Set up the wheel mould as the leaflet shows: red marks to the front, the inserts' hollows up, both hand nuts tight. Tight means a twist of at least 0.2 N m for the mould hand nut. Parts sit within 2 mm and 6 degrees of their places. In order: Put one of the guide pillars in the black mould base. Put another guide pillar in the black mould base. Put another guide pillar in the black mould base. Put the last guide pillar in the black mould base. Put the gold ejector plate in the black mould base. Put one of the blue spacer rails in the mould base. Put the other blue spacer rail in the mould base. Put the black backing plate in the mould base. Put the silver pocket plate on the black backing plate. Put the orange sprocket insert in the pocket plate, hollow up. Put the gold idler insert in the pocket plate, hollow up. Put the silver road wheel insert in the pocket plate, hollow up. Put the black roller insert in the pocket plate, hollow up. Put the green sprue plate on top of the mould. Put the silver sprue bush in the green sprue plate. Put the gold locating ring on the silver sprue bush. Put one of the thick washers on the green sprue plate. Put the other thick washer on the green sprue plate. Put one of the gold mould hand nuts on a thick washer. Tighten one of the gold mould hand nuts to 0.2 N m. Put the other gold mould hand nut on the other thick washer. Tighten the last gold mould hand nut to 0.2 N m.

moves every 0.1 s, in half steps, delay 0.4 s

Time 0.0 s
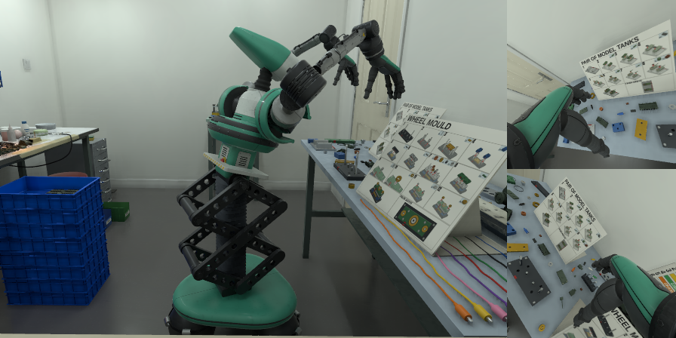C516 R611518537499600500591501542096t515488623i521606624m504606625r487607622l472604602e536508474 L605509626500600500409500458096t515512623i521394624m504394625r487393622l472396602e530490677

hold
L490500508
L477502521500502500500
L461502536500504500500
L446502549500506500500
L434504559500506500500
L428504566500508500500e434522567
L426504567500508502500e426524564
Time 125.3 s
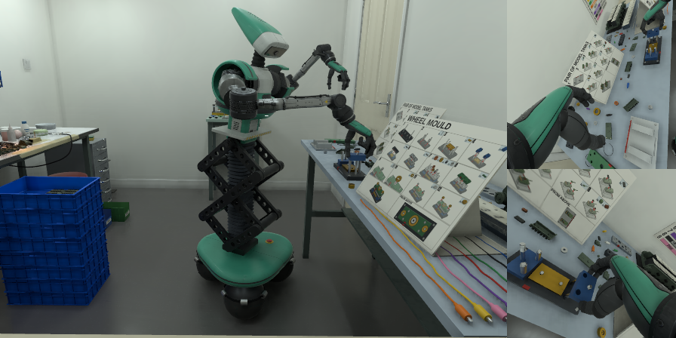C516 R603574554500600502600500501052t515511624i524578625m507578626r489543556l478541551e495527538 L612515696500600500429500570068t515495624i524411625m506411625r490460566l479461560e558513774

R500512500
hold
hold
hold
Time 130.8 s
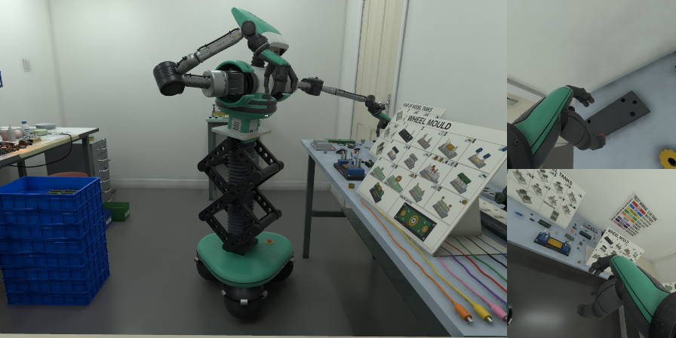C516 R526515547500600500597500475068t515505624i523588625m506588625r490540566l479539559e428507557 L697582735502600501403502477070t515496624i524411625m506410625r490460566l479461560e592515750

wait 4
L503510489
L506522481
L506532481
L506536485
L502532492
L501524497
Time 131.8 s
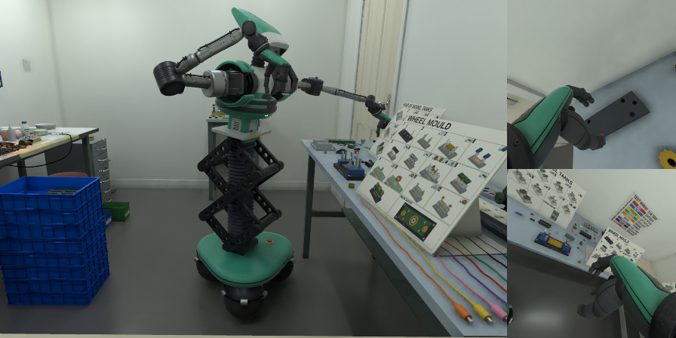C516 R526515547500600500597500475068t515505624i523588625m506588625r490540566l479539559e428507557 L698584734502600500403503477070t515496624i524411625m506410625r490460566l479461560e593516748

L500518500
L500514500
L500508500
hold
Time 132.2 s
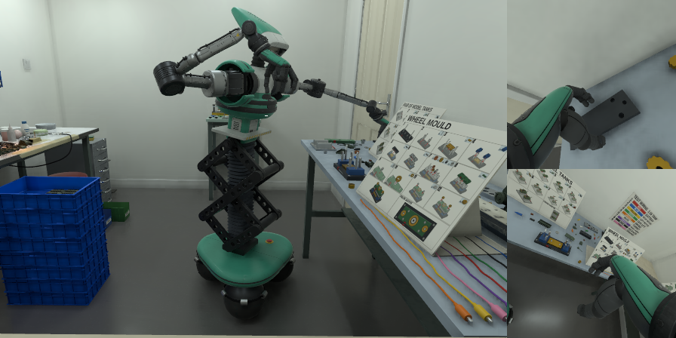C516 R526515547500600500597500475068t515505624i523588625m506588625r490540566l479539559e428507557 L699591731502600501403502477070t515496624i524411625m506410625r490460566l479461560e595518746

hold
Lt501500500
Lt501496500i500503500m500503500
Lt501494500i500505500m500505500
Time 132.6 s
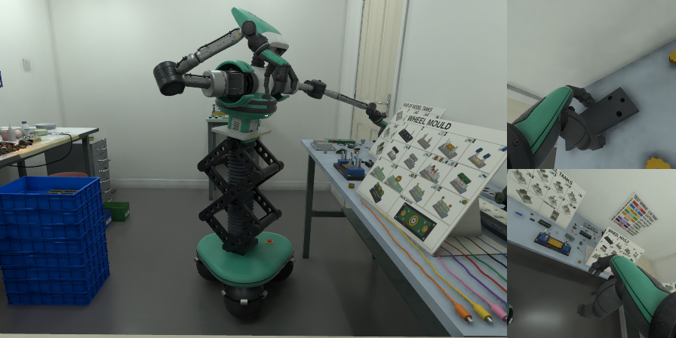C516 R526515547500600500597500475068t515505624i523588625m506588625r490540566l479539559e428507557 L699593731502600500403502477070t514496624i524411625m506410625r490460566l479461560e595519745

Lm500505500
Lt500494500i500505500m500505500
Lt500494500i500505500m500505500
Lt500494500i500505500m500505500
Li500505500m500502500
Lt500495501i500499500m500499500
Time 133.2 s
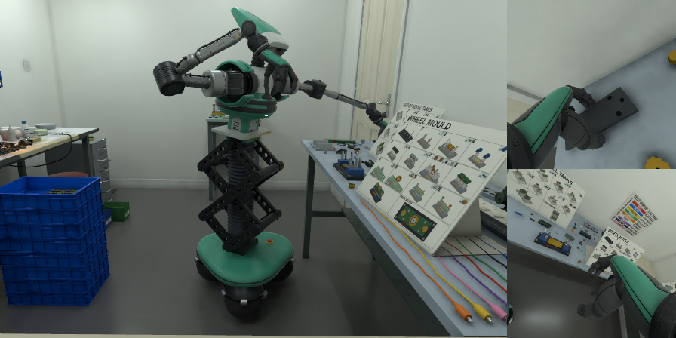C516 R526515547500600500597500475068t515505624i523588625m506588625r490540566l479539559e428507557 L699593731502600500403502477063t515493624i524415625m506415625r490460566l479461560e595519745

Lt500499501i500501500m500501500
Lt501485499i499507499m500508498r500500499l500500499
Lt502472495i499515498m499515497r500500497l500500497
Lt503461490i498520497m499519495l501500497
Lt503463490r500500497
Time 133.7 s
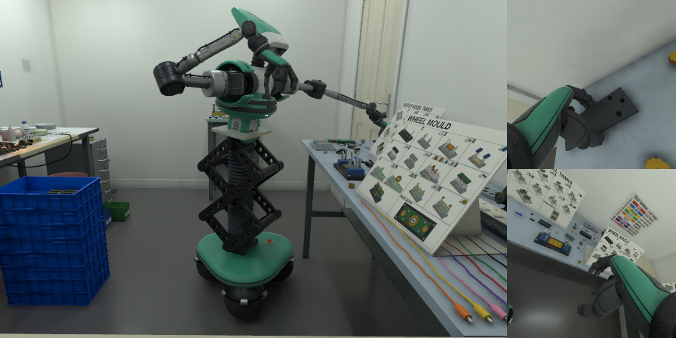C516 R526515547500600500597500475068t515505624i523588625m506588625r490540566l479539559e428507557 L699593731502600500403502477056t515489625i524418626m506418626r490460566l479461560e595519745

Lt503462489i498521496m500520494r500500497l501499497
hold
Lr500500497
Lm499520495r500499497l500500498
hold
L500490500r500499497l500500498
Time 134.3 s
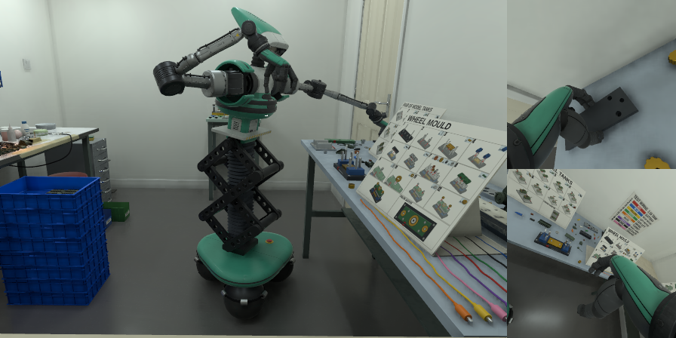C516 R526515547500600500597500475068t515505624i523588625m506588625r490540566l479539559e428507557 L699593731502600500403502477052t515487624i523420625m507420625r490460561l479460555e595519745

L499474503
L501456502
L496440497r500499499l500499499
L477428483
L457430467500502500500
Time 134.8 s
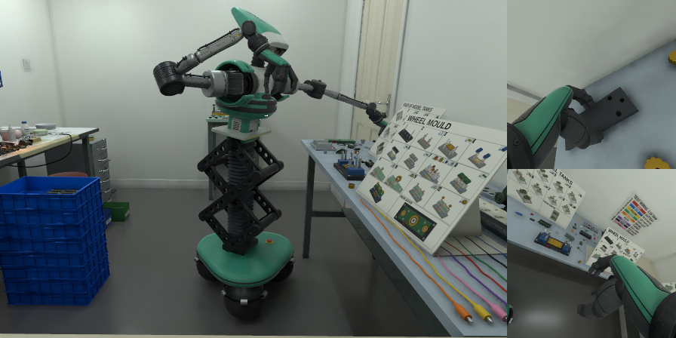C516 R526515547500600500597500475068t515505624i523588625m506588625r490540566l479539559e428507557 L698593731502600501403502477052t515487624i523420625m506420626r490459558l479460553e595518746

L436446450500504500500r499499499l500499499
L420466441
L412480434500504500500
L411482432
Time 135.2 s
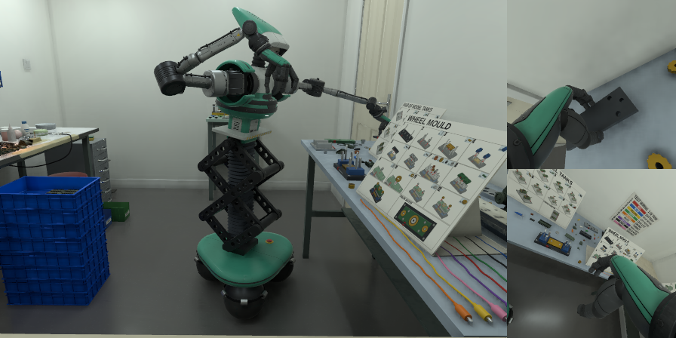C516 R526515547500600500597500475068t515505624i523588625m506588625r490540566l479539559e428507557 L696582729503600501403503477052t515487624i523420625m506420626r490458556l478459551e591514752

L410484431498504501500
L408484432
L409486433499504503500
L411486433501504502500
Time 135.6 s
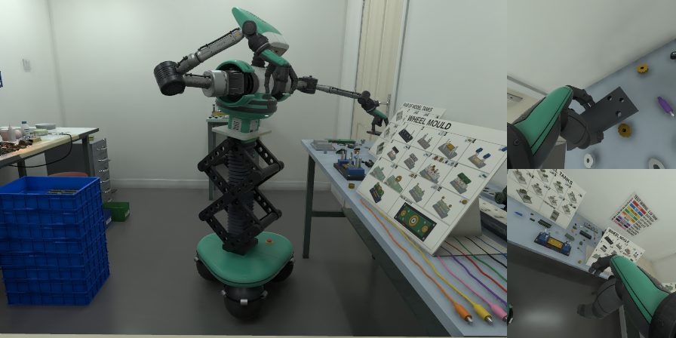C516 R526515547500600500597500475068t515505624i523588625m506588625r490540566l479539559e428507557 L679576717503600501402503480052t515487624i523420625m506420626r490458556l478458551e582513760

L411486433501504502500
L410484431499504503500
L412484427499504503500
L417484422500504500500
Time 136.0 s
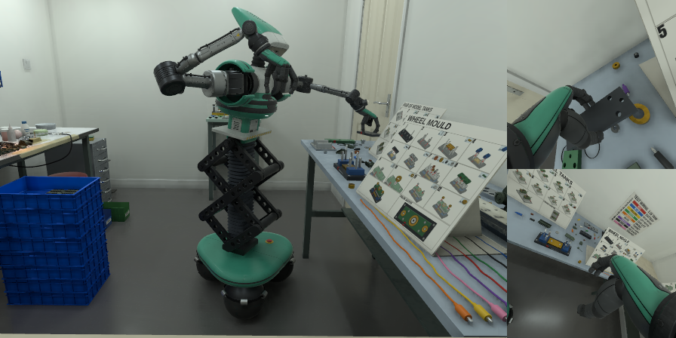C516 R526515547500600500597500475068t515505624i523588625m506588625r490540566l479539559e428507557 L659574703503600500402503482052t514487624i523420625m506420626r490458556l478458551e578512763

L421486418500504500500e540498469
L426486415501504502500
L432482409501504502500
L437484405501504502500
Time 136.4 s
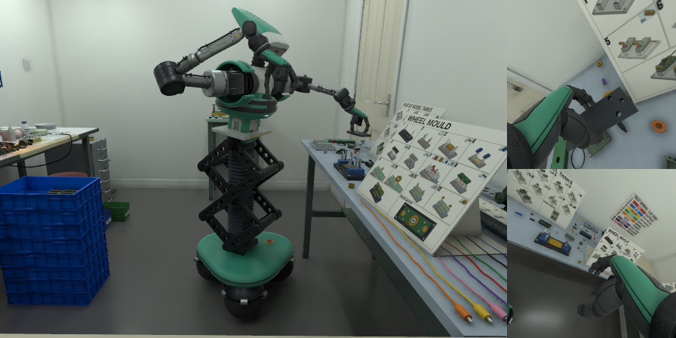C516 R526515547500600500597500475068t515505624i523588625m506588625r490540566l479539559e428507557 L640572689503600500401503485052t515487624i523420625m506420626r490458556l478458551e580513762

L444482401500504500500
L451482397498504501500e564496404
L459482395499504503500e558492393
R498500501 L466480396501504502500e549494389
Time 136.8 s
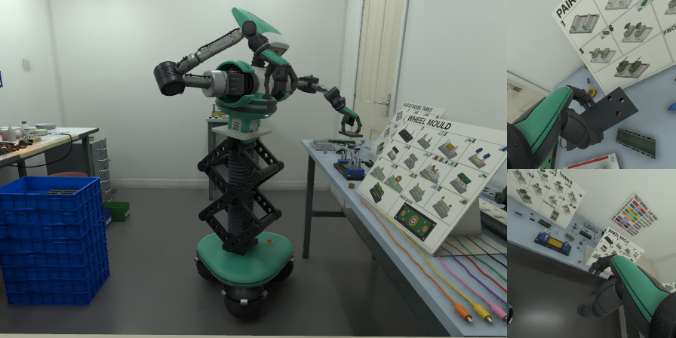C516 R526515547500600500597500475068t515505624i523588625m506588625r490540566l479539559e428507557 L625570671503600500401503488052t515487624i523420625m506420626r490458556l478458551e592513750

L469480394500506500500e537498384
L476480393e526496385
L480482392498504501500e515496385
L480480392500504500500e506496390
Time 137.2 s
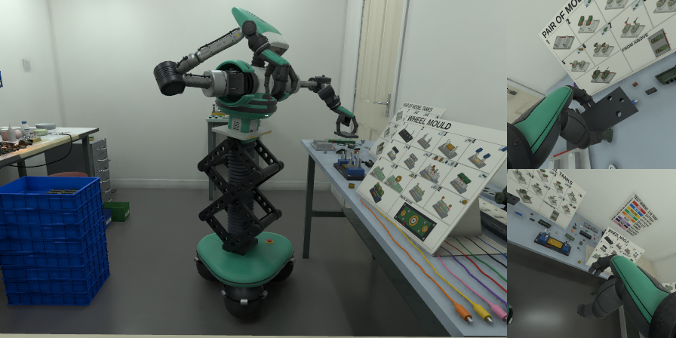C516 R526515547500600500597500475068t515505624i523588625m506588625r490540566l479539559e428507557 L615567649502600500400502490052t515487624i523420625m506420626r490458556l478458551e604512727

L480480392499504498500e497494390
L480480392497504499500e489494397
L481482394498504501500e481494399
L481480394e473492401
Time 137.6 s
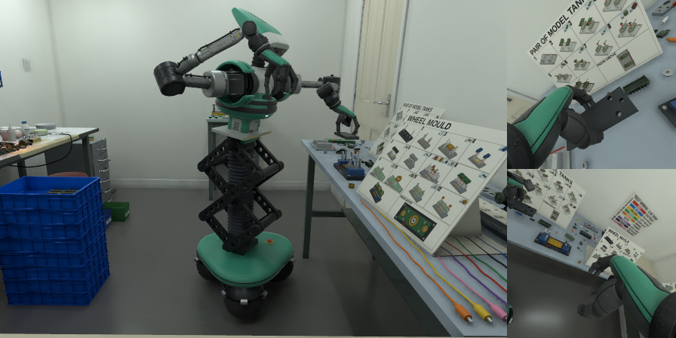C516 R526515547500600500597500475068t515505624i523588625m506588625r490540566l479539559e428507557 L610565626502600501400502493052t515487624i523420625m506420626r490458556l478458551e608512702

L481480394499504498500e465492403
L484480395e458492407
L484488404497504499500e456496415
L485498419497504499500e458500432
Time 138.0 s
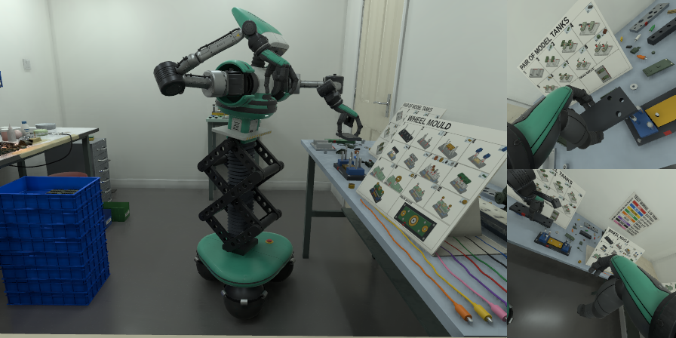C516 R526515547500600500597500475068t515505624i523588625m506588625r490540566l479539559e428507557 L605562602502600501400502496052t515487624i523420625m506420626r490458556l478458551e604511679

L494512451e473506462
L500522484e490512485
L503516501e500510500
Le502502504
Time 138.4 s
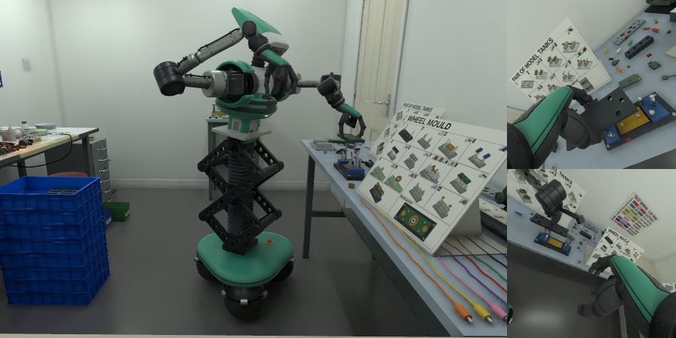C516 R526515547500600500597500475068t515505624i523588625m506588625r490540566l479539559e428507557 L601561580502600501400502498052t515487624i523420625m506420626r490458556l478458551e594510661

L501494502
hold
hold
hold
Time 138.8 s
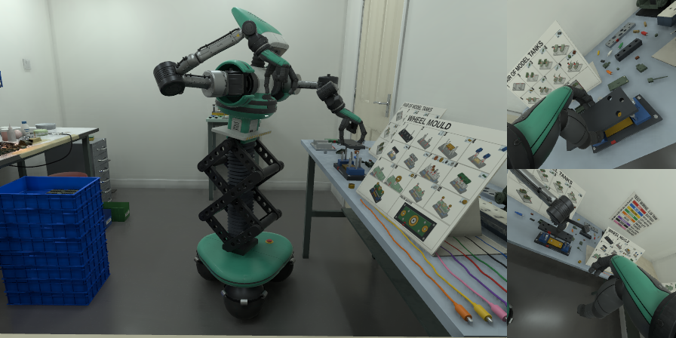C516 R526515547500600500597500475068t515505624i523588625m506588625r490540566l479539559e428507557 L601565576502600500400502499052t515487624i523420625m506420626r490458556l478458551e592512659

hold
hold
hold
L497490504
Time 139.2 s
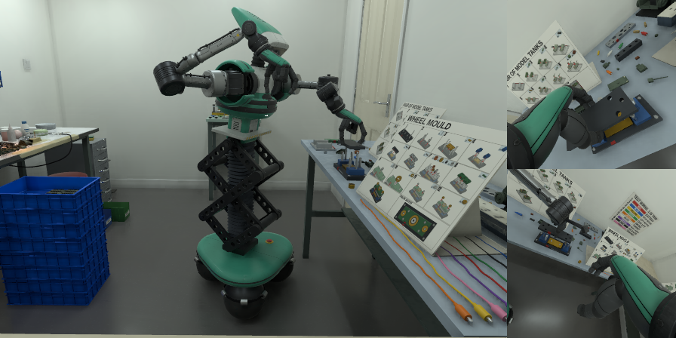C516 R526515547500600500597500475068t515505624i523588625m506588625r490540566l479539559e428507557 L601565576502600500400502499052t515487624i523420625m506420626r490458556l478458551e592512659

Lt502462489i499520496r500499500
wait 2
L499496489504500500500
L497498479506500499500
L496498480506500499500
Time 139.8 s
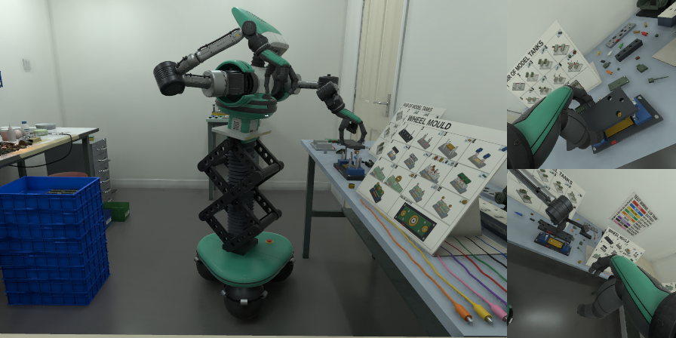C516 R526515547500600500597500475068t515505624i523588625m506588625r490540566l479539559e428507557 L601565576502600500400502499052t514487624i524420625m506420626r490457556l478458551e593512660

L497496486
L499496494
L500498500
L501500502
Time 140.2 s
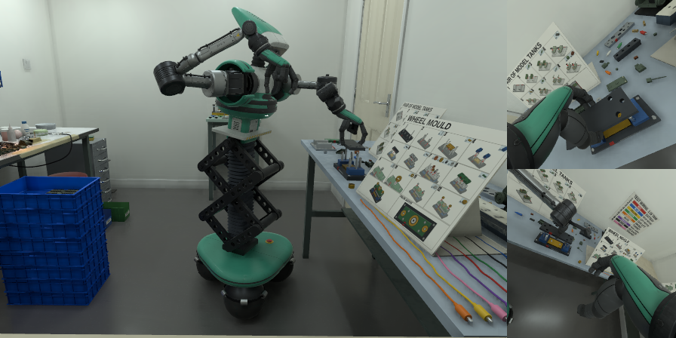C516 R526515547500600500597500475068t515505624i523588625m506588625r490540566l479539559e428507557 L601566573503600504400503499052t514487624i524420625m506420626r490457556l478458551e589512655

L498500501
L498498501
L498498501
hold
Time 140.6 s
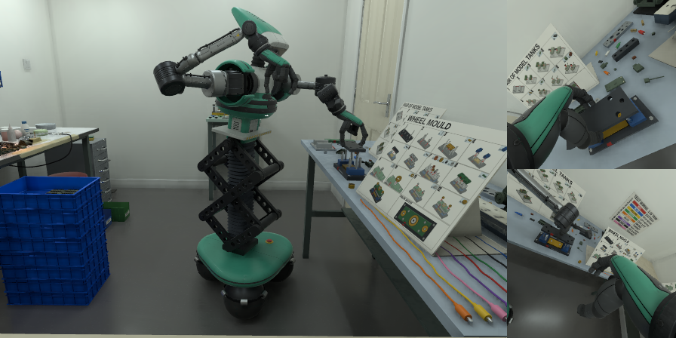C516 R526515547500600500597500475068t515505624i523588625m506588625r490540566l479539559e428507557 L601567572503600504400503499052t514487624i524420625m506420626r490457556l478458551e588513654

hold
hold
hold
L498494501502500499500
